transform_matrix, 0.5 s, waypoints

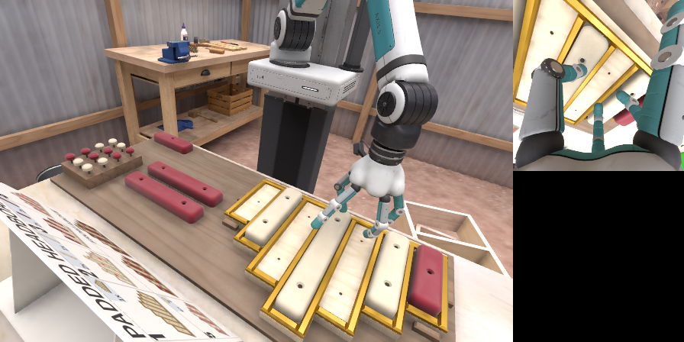R 465 413 102, 1 0 -100, 30 95 1, 66, tips 0 -41 147, 111 -36 130, 24 33 146, -24 33 146, -111 -36 130. Base. Camera 961 424 474, -73 -41 -54, -54 84 9
matrix: -0.955 0.298 0.006 0.465 0.298 0.955 0.003 0.413 -0.005 0.005 -1.000 0.102; gripper: 0.066; thumb: 0.000 -0.041 0.147; index: 0.111 -0.036 0.130; middle: 0.024 0.033 0.146; ring: -0.024 0.033 0.146; little: -0.111 -0.036 0.130
base: 0.000 0.000 0.000

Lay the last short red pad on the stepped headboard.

matrix: -0.781 0.625 0.003 0.444 0.625 0.781 -0.003 0.214 -0.004 0.000 -1.000 0.103; index: 0.112 -0.036 0.130; middle: 0.024 0.032 0.146; little: -0.112 -0.037 0.129
